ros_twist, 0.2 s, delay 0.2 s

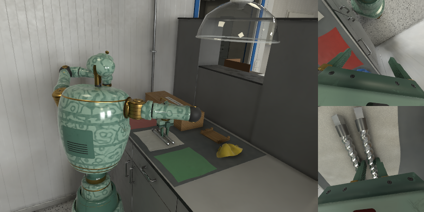R 353 -339 915, -1 0 -100, 70 -72 -1, 28. L 393 122 1070, 0 0 -100, 0 100 0, 110. Base. Camera -1015 -658 1644, 91 24 -34, 28 -96 5

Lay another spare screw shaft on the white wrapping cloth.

right_twist: {linear: {x: 0.001, y: -0.001, z: 0.065}, angular: {x: 0.00, y: 0.00, z: 0.00}}
right_gripper: {position: 0.028}
left_twist: {linear: {x: 0.000, y: 0.000, z: 0.000}, angular: {x: 0.00, y: 0.00, z: 0.00}}
left_gripper: {position: 0.110}
cmd_vel: {linear: {x: 0.000, y: 0.000}, angular: {z: 0.00}}
